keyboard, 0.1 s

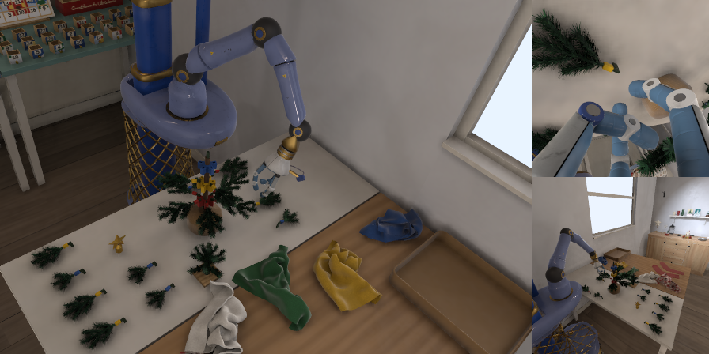R 129 1126 1127, -39 88 -28, -69 -48 -54, 28, tips 0 28 103, 16 10 146, -16 9 147. Base. Camera 1211, 9 68 72, 99 -13 0

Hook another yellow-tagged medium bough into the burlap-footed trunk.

> f2 w1
